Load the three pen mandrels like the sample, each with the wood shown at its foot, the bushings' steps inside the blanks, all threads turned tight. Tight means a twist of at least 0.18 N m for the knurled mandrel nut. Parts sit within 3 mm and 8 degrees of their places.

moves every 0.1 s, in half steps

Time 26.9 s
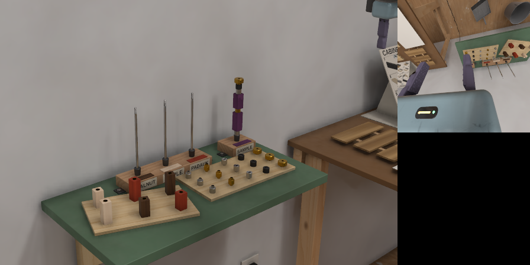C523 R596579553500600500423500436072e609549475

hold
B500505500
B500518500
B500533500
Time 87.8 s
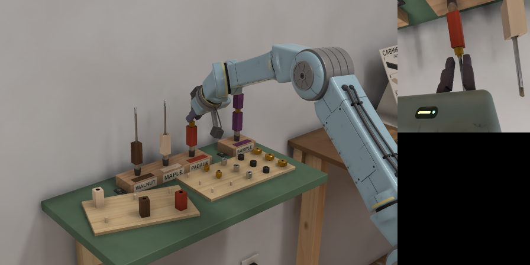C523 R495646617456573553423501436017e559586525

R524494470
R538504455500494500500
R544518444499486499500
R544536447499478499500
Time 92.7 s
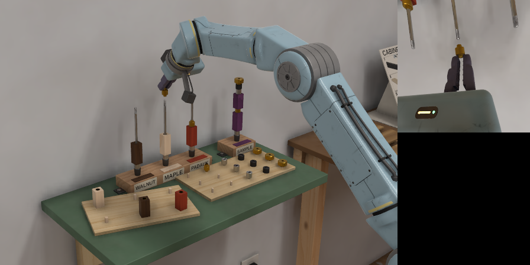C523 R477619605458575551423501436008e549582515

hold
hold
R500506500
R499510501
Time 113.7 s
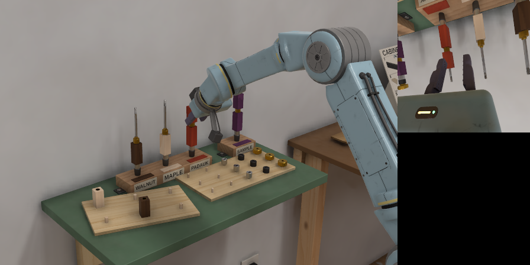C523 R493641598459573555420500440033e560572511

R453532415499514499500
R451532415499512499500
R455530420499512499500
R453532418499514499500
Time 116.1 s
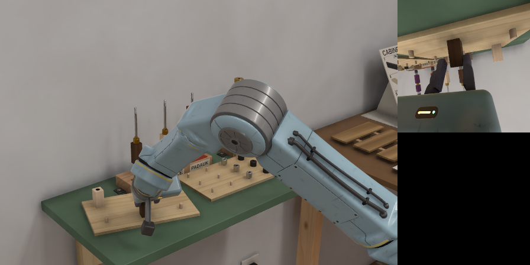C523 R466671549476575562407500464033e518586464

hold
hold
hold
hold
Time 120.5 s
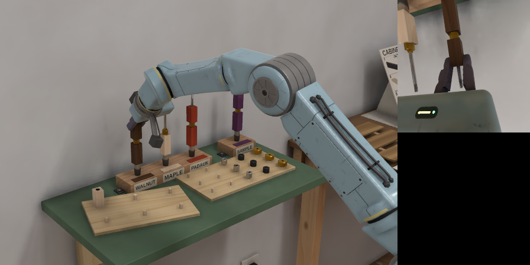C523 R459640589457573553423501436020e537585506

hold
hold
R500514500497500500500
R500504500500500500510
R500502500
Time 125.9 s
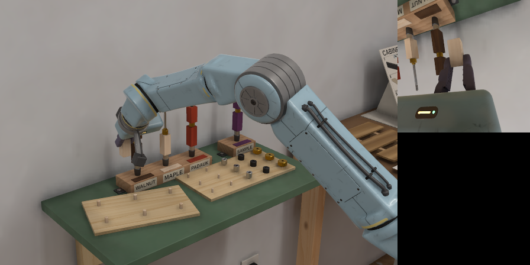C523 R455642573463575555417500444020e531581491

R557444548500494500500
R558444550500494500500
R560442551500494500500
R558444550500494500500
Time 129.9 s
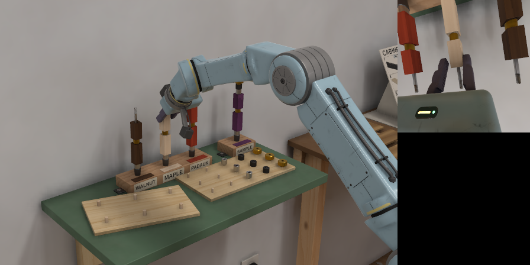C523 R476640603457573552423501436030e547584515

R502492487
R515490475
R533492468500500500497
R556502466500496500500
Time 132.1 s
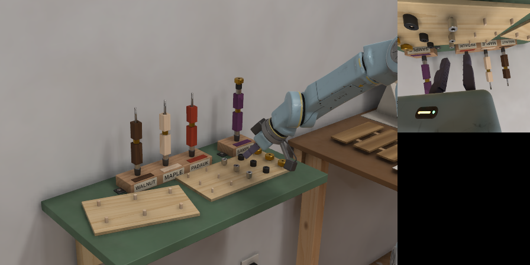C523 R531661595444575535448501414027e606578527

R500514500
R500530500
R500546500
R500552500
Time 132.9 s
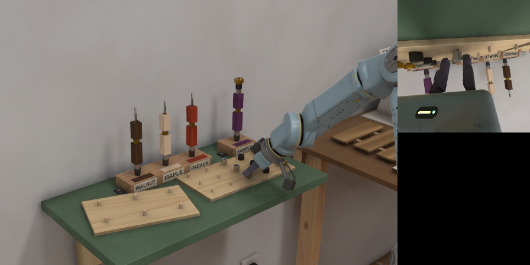C523 R531675595444575535448501414027e606585534

hold
R501500501
R501498501500500500481
hold
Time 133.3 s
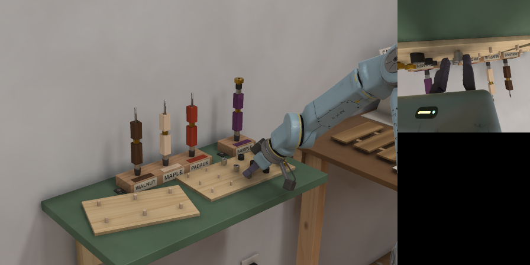C523 R532675595444575535448501414024e606586534

R500500500
hold
hold
hold
R499498499
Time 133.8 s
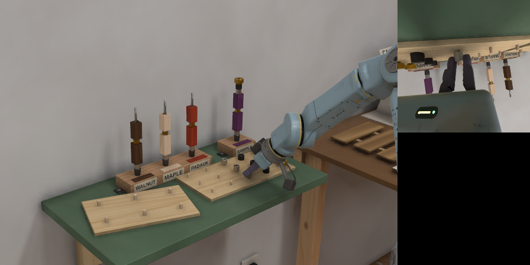C523 R532675595444575535448501414014e606586534

R499488499
R499470501
R496444504
R488424505500504500500
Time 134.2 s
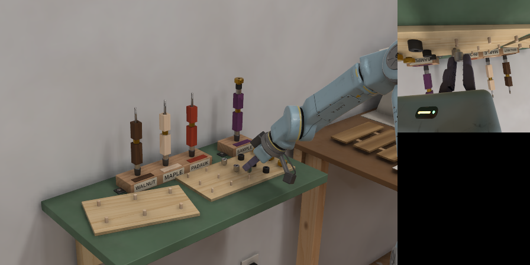C523 R531669595444575535448501414014e606582531

R471414516499510499500
R454416523499514499500
R442418528501516499500
R440418530503518500500
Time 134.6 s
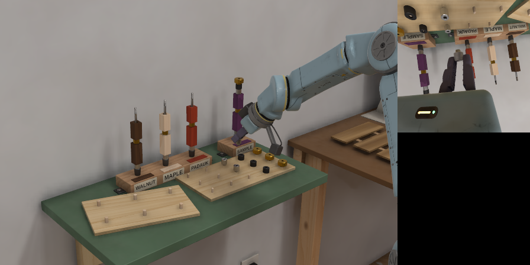C523 R522650600448575540440501420014e593574523

R442420528500518500500
R440418530500518500500
R440422530500518500500
R439422534500518500500
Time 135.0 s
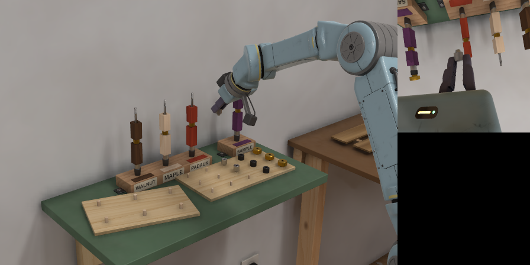C523 R509632606453575547430501429014e577572518

R440436538500516500500
R438450545500514500500
R447474545
R464496535503502500500
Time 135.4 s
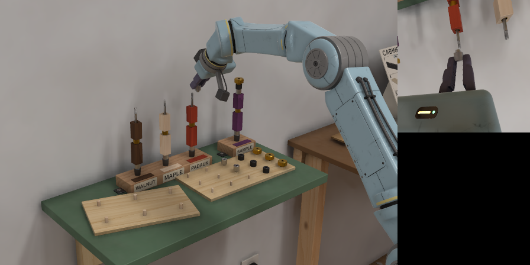C523 R496621615458576550423501436014e563580522

R482500525
R489500512
R497500506
hold
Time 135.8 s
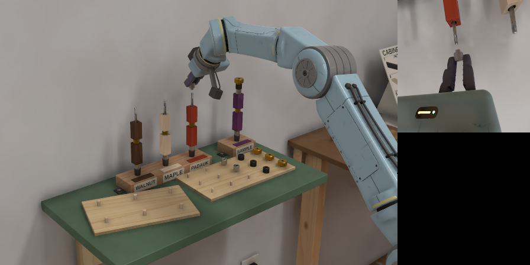C523 R494621619458575551423501436014e560585524

hold
hold
R500504500
R500510500
R500512500
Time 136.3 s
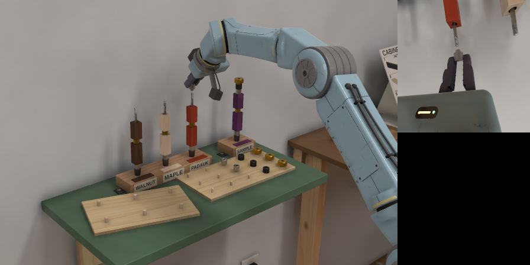C523 R494622619458575551423501436014e560585524

R500512500
R500514500
R500514500
hold
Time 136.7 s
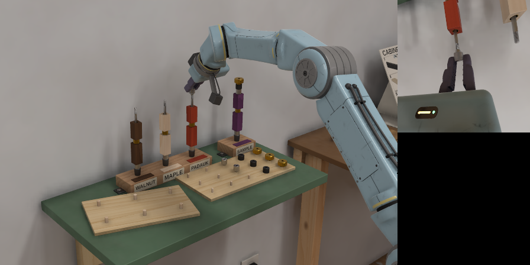C523 R494625619458575551423501436014e560585525

R500502500
hold
hold
R499516501
R497534503
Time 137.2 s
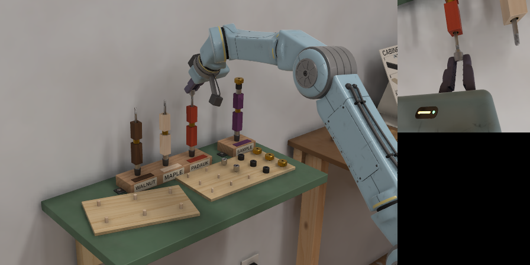C523 R494627619458575551423501436014e560585525

R497546503
R499554501
R499558501
R499550501
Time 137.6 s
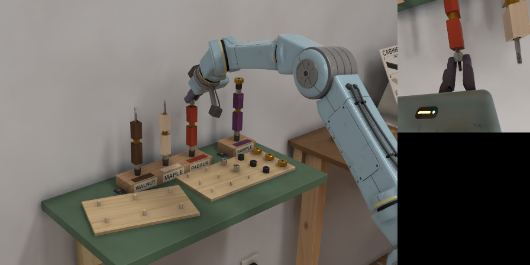C523 R494634619458574553423502436014e560585525

R499536501
hold
hold
R499514501497500500500
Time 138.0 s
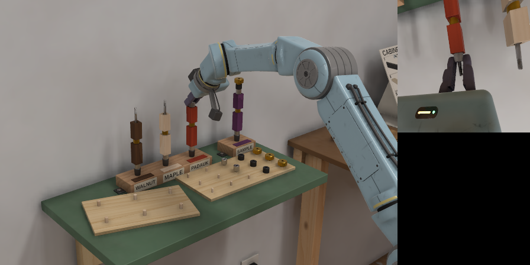C523 R494635619458573553423502436014e560585525

R500504500499500501510
R500502500
hold
hold
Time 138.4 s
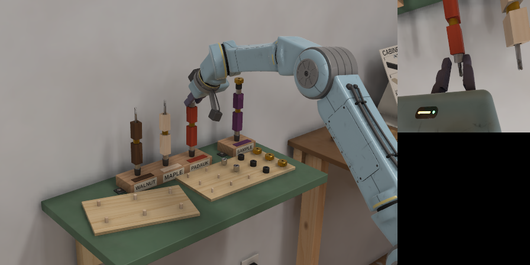C523 R494635619457574552423501436024e561585525

R500498500
R502496496
R503492489
R517490474
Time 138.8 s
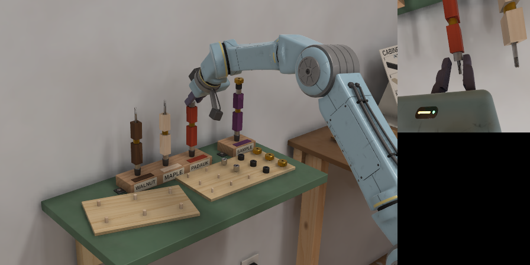C523 R494634617457574552423501436024e561584524

R535496461500498500503
R554518459500490500500
R566546465499482499500
R566568475499478499500
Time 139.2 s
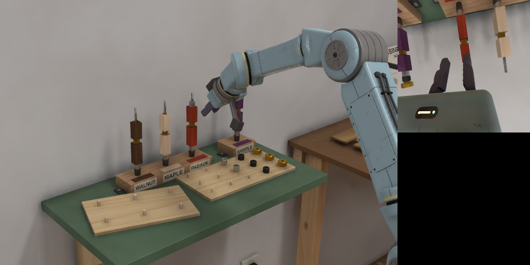C523 R506640609453574548429501429027e572576521

R566578481499476499500
R566582484497474500500
R562576485497474500500
R549560488499480499500
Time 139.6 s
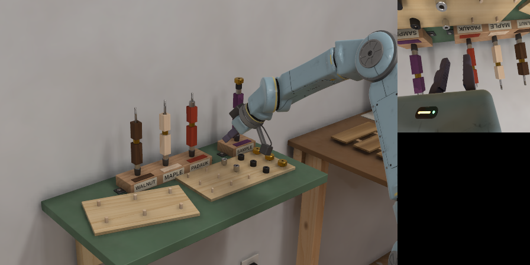C523 R520657605446575538444501417027e591580529

R533542492499486499500
R517522495500492500500
R510512499500496500500
hold
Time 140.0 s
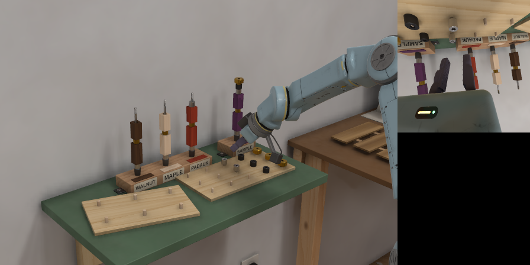C523 R524661604444575535448501414027e598583533

hold
hold
R500514500
R500532500
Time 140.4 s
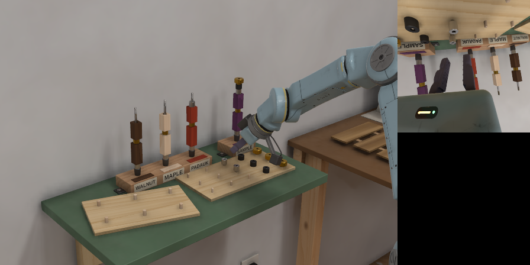C523 R524664604444575535448501414027e598584533

R500546500
R500552500
R500544500
R500532500
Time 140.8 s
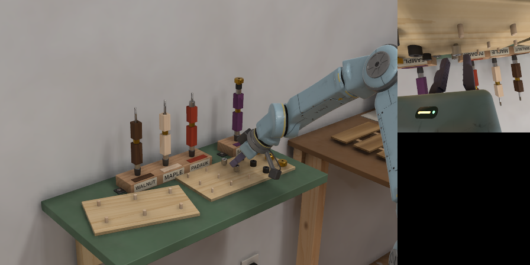C523 R524673605444575535448501414027e598589537

R501518501
R501508504
hold
hold
R500500500500500500481
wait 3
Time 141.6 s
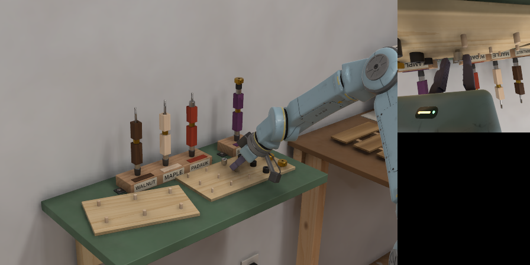C523 R524675605444575535448501414027e598591538

hold
hold
hold
hold
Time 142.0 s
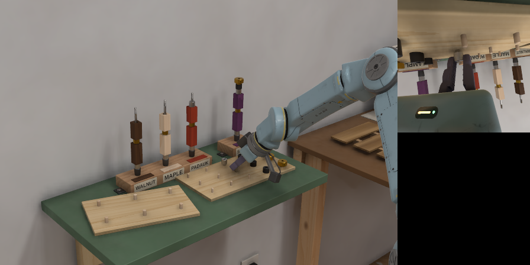C523 R524675605444575535448501414014e598591538

R500498500
R500488500
R500472500
R496448498
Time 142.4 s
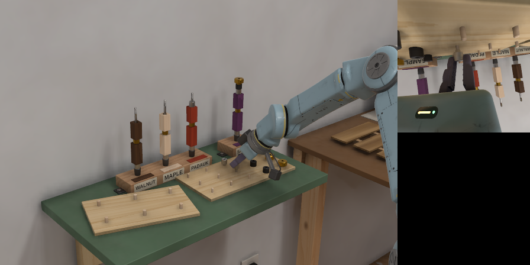C523 R524672605444575535448501414014e598589537

R487430498500502500500
R469424493500508500500
R452426492500512500500
R441430488500514500500
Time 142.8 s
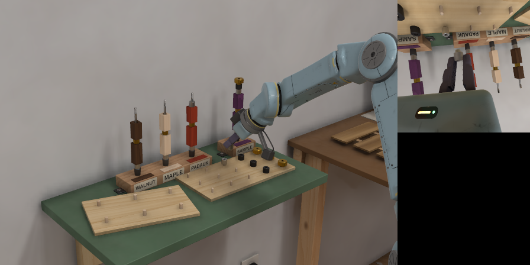C523 R518656604446575538444501417014e591580529

R435432488500514500500
R433432485500514500500
R434432487500516500500
R434430487500516500500
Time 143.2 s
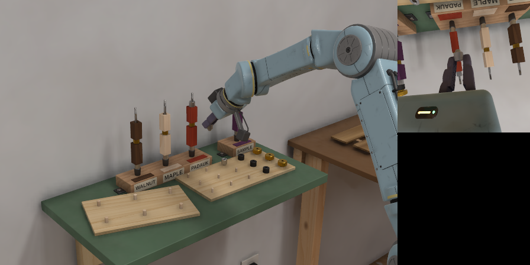C523 R504641601450575543435501424014e576574519

R434432487501516499500
R437434487501516499500
R434434490500516500500
R430444504500512500500
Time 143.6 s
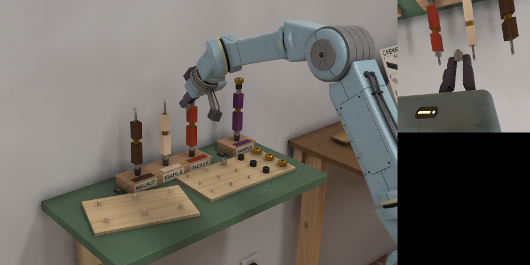C523 R489626598456575549426501432014e562572511

R430462520500510500500
R446484530
R467496527500502500500
R486500518
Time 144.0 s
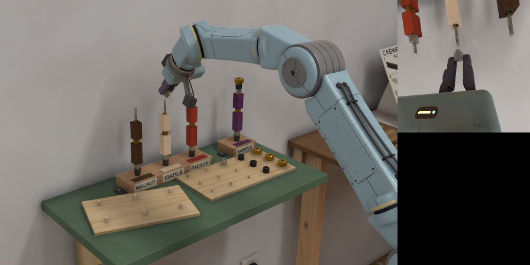C523 R478621603458575551423501436014e551581515

R491502508
hold
hold
hold
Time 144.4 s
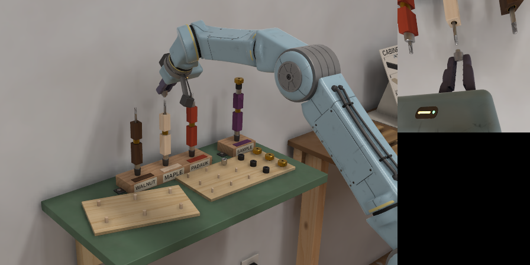C523 R476621604458575551423501436014e550583516

R501504501
R501510501
R500512500
R500510500
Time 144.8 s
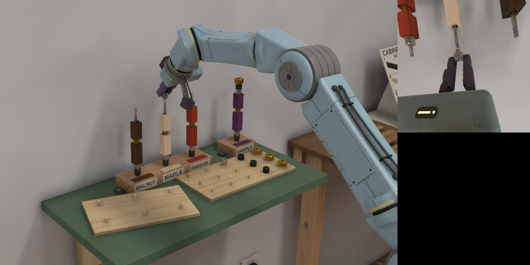C523 R477623604458575551423501436014e550583516

R500512500
R500518500
R499528501
R497542503
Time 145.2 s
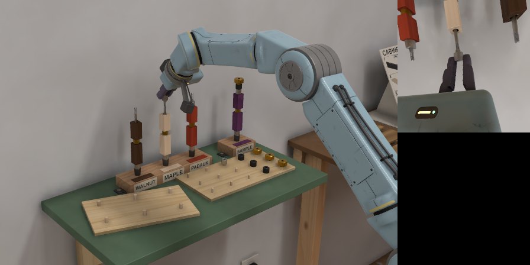C523 R477626604458574552423501436014e550582516

R497560503
R497562503
R499556501
R499552501
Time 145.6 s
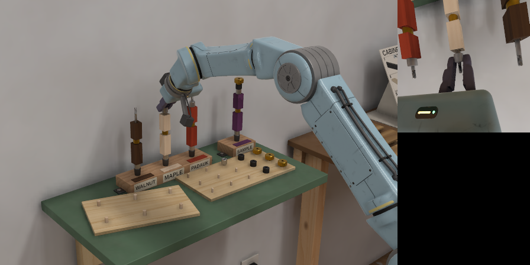C523 R476634605458574552423501436014e549584517

hold
R499526501
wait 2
R500514500497500500500
R500504500499500501510
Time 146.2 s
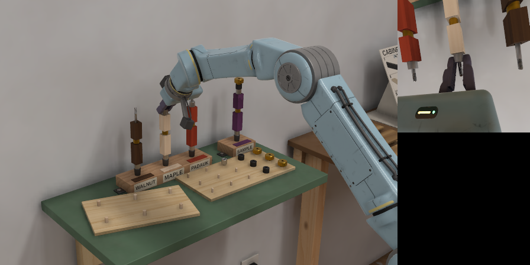C523 R476635605457574552423501436015e550583516

R500502500
hold
hold
R500498500
R500496494
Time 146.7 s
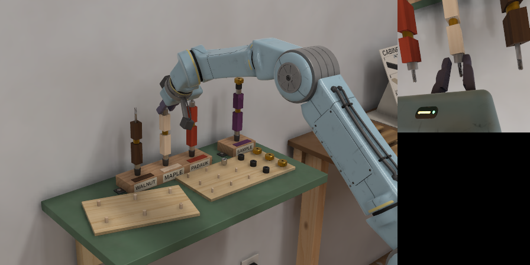C523 R476635605457574552423501436024e550583517

R503494489
R517490474
R534492466500498500503
R556512479500492500500
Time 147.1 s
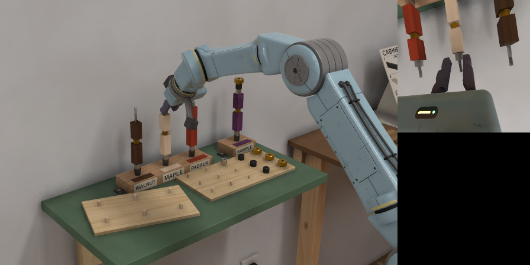C523 R480633600457574552424501435025e553578513

R571536501499486499500
R575554524499482499500
R573558533500480500500
R572562540499480499500
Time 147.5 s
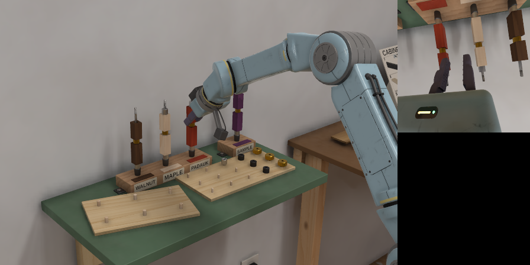C523 R496644603451574546432501426027e569577521

R569560540499480499500
R567560539500480500500
R567560539500482500500
R552546528500486500500
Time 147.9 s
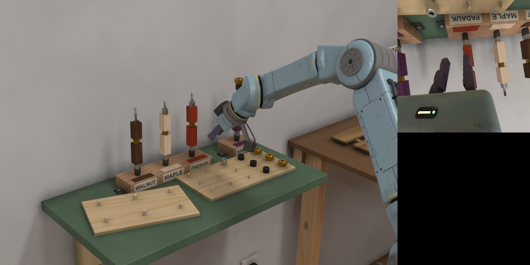C523 R511657612446575538444501417027e585586534

R533530519500490500500
R518516511499494499500
R510508505
hold
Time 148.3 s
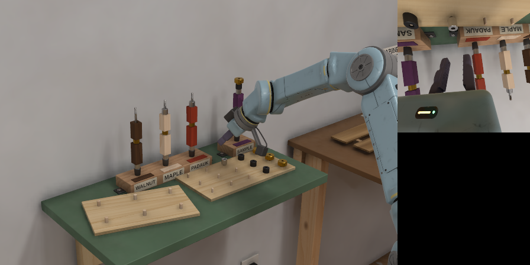C523 R516661614444575535448501414027e590590538

hold
hold
R500516500
R500532500
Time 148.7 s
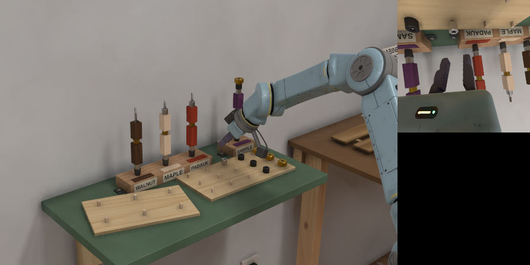C523 R516664614444575535448501415027e590591538

R500546500
R500550500
R500544500
R501534501
